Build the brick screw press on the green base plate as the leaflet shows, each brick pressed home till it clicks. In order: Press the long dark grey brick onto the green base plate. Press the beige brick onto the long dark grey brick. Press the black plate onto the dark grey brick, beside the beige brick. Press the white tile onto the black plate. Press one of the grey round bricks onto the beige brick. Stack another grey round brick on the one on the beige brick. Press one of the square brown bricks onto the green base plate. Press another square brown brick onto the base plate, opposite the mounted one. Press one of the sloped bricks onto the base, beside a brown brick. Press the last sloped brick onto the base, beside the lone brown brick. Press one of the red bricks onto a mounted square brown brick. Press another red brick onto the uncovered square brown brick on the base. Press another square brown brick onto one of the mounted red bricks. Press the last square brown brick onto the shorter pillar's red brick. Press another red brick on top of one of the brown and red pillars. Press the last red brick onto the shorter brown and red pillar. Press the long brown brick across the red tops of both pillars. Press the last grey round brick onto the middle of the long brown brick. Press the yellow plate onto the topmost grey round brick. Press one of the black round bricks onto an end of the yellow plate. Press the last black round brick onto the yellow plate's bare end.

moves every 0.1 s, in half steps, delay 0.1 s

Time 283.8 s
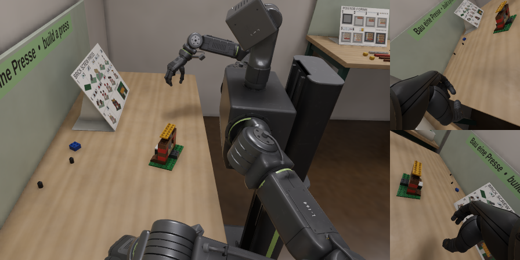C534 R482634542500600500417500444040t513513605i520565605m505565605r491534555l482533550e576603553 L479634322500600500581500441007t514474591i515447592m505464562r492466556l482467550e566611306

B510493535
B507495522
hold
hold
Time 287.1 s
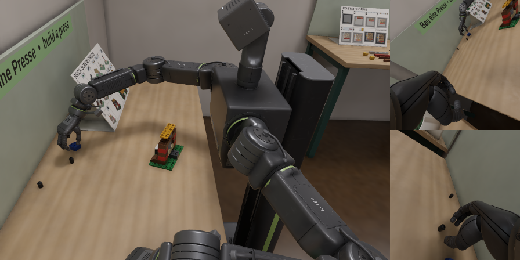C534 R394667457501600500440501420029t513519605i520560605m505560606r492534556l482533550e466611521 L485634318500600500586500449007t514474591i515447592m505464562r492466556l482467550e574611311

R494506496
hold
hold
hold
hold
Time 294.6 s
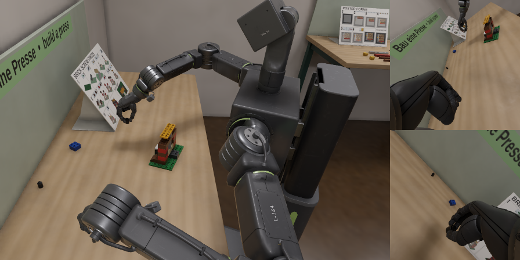C534 R445650486499600501401499488009t513529604i520550605m506551605r491536547l482535543e520599539 L458634345500600500558500418000t517463567i515461604m505463563r491467556l481467550e540611302

B481512427
B483511434
B485510442
B487508451
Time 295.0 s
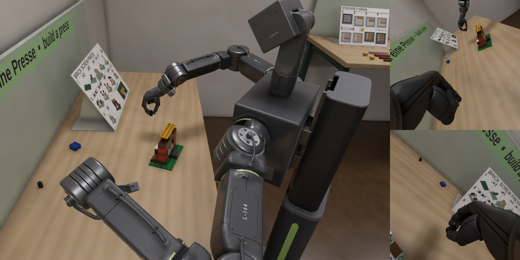C534 R466650502499600501400499509009t513529604i520550605m506551605r491536547l482535543e551599539 L450634362500600500540500408000t517463567i515461604m505463563r491467556l481467550e520611303

B490507462
B493505474
B497502486
hold
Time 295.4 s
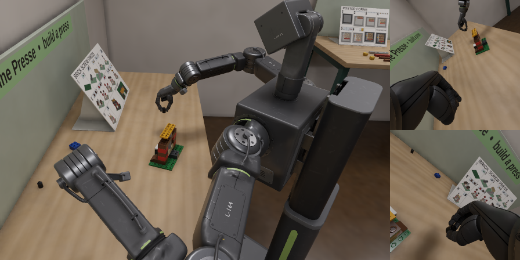C534 R477650509499600501402499519009t513529604i520550605m506551605r491536547l482535543e568599536 L447634370500600500530500405000t517463567i515461604m505463563r491467556l481467550e510611306

hold
hold
hold
R506486486500502500500 L507488518504502501500e494490500
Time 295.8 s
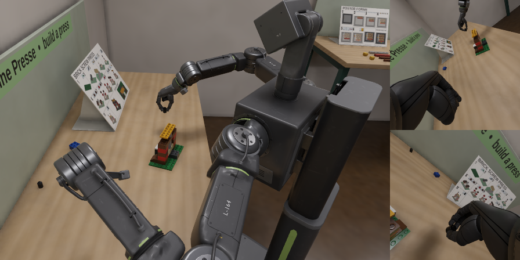C534 R477650509499600501402499519009t513529604i520550605m506551605r491536547l482535543e569599536 L447634371500600500530500405000t517463567i515461604m505463563r491467556l481467550e509611306

R510474470500504500500 L508480545507504502500e480478503
R516462439500506500500 L507478582511508503500
R523458414501508501500t501509497i499495498m499495498 L507482610515510504500
R527462396501508501500 L506488630520512506500
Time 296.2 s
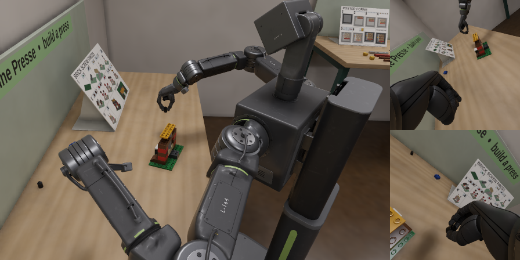C534 R479646503499600501402499521009t513529604i520550605m506551605r491536547l482535543e568598535 L448631379499600504527504404000t517463567i515461604m505463563r491467556l481467550e506608306

R529472392501508501500e454468478 L508494637523512506500
R525486406500508500500e456460478 L512500639523512506500
R521498427e459456475 L516504640523512506500
R515510452e469466480 L525510640524512505500
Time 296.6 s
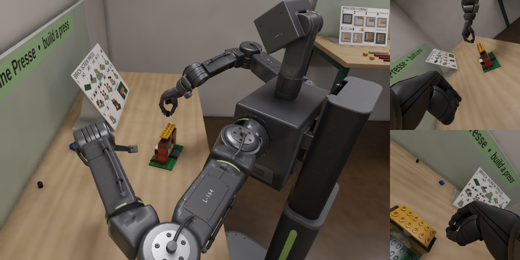C534 R482642487498600502404498526009t513529604i520550605m505551605r491536547l482535543e562593532 L448630401497599515520515403000t517463567i515461604m505463563r491467556l481467550e495604311

R510512470500502500500e480474486 L535514639523512503500
Re489484491 L545516635523512503500
R504504493 L555518631523512503500
L563520625524512505500
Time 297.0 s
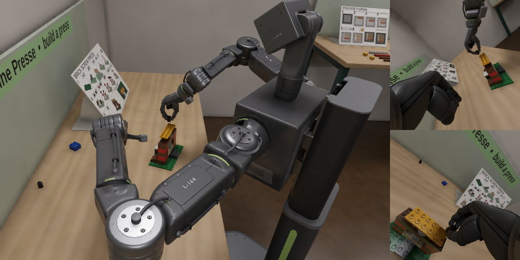C534 R484644482498600502404498527009t513529604i520550605m505551605r491536547l482535543e558588530 L453633424497596527514527405000t517463567i515461604m505463563r491467556l481467550e482601319

L573524621524512505500
L580528617524512502500
L587530613524512502500
L590532607524512502500
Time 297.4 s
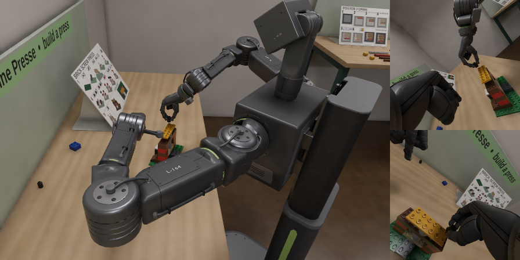C534 R484644481498600502404498527009t513529604i520550605m505551605r491536547l482535543e558588530 L464637445497592538507538408000t517463567i515461604m505463563r491467556l481467550e470600330

L590536602523512500500e443542600
L579534590521512499500
L563532573518510499500
L542526552514506500500
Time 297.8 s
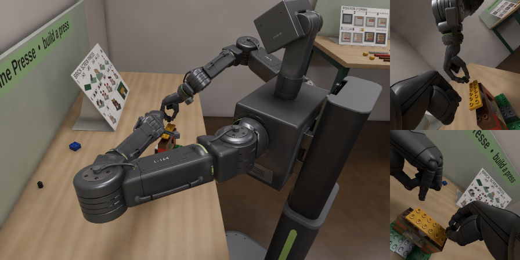C534 R484644481498600502404498527009t513529604i520550605m505551605r491536547l482535543e558588530 L477643461500587549501549413000t517463567i515461604m505463563r491467556l481467550e460605346

R503498500 L526520533
L514512517
hold
hold
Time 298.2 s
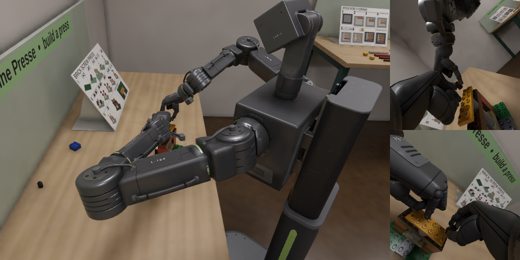C534 R484644481498600502404498527009t513529604i520550605m505551605r491536547l482535543e558588530 L481646467501585553499553415000t517463567i515461604m505463563r491467556l481467550e458612353

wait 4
Rt500509497 L504500501
hold
hold
hold
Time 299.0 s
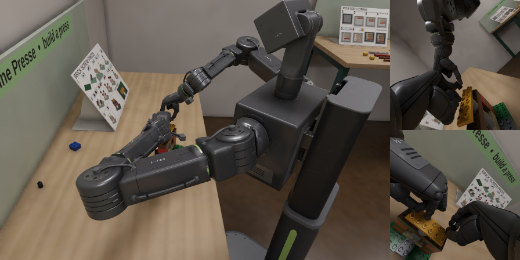C534 R484644481498600502404498527009t513529604i520550605m505551605r491536547l482535543e558588530 L482646467501585553499553415000t517463567i515461604m505463563r491467556l481467550e458613354

R503502500500492500500t500511497m500494498 L500506500501502501500
R503506500500482500500t500513495i498494498m500493497 L499514499
R503510500500476500500t501514495 L499520499
R503508500500476500500 L500520500
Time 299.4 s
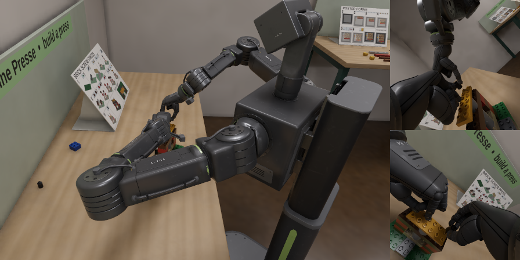C534 R484644481498600502403498524008t513529604i520550605m505551605r491536547l482535543e559588530 L481647467501585553499553415000t517463567i515461604m505463563r491467556l481467550e458613353

R503506500500482500500i499493498 L503518500
L503516500
L503514500
Li500499500
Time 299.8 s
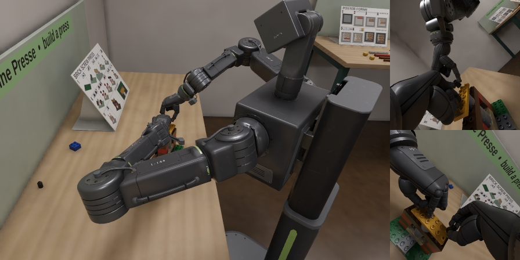C534 R484646481498600502401498513008t513530604i519550605m505551605r491536547l482535543e560589531 L481650467500584554498554416000t517463567i515460605m505463563r491467556l481467550e459615353

hold
Li500499500
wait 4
R501500501 Li499500500
hold
hold
R501502501 Li500501500
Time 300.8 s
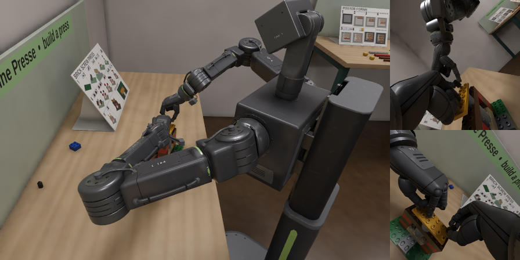C534 R484646481498600502401498512008t513530604i519550605m505551605r491536547l482535543e561589531 L481650467500584554498554416000t517463567i514458605m505463563r491467556l481467550e459615353

L501512504i500502499
R501504501
R503504503 Li500503499
R503506503
R501508501
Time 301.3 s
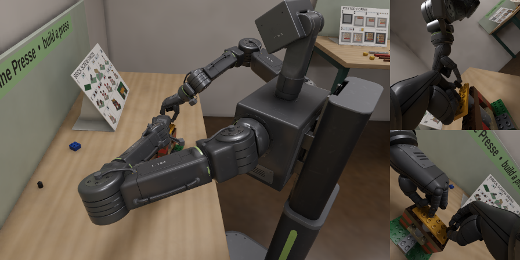C534 R484646481498600502401498512008t513530604i519550605m505551605r491536547l482535543e560590531 L481650467500584554498554416000t517463567i514457605m505463563r491467556l481467550e459615353

R501512501 Li501504498
R501514501 Li501505498
R501516501 Li501504498
R501516501 Li501505498
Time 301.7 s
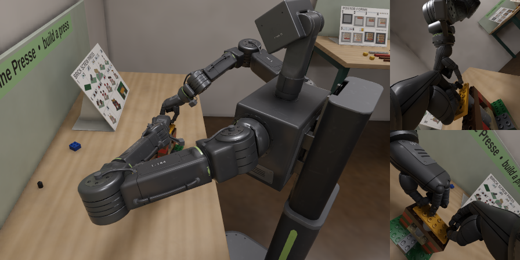C534 R484648481498600502401498512008t513530604i519550605m505551605r491536547l482535543e560591531 L481650467500584554498554416000t517463567i514457605m505463563r491467556l481467550e459615353

Li501506498
R504512501
R503512503 Li501507498
R501512504
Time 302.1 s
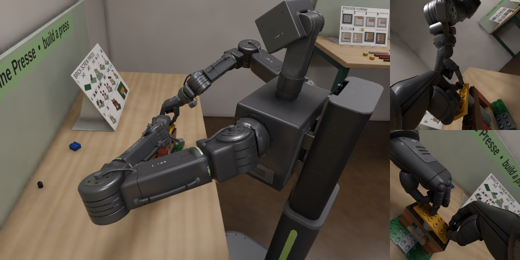C534 R484648481498600502401497512008t512530604i519550605m505551605r491536547l482535543e560591531 L481650467500584554498554416000t517463567i514457605m505463563r491467556l481467550e459615353

R499512504
R499512501 Li501508497
R499512499
R501512499
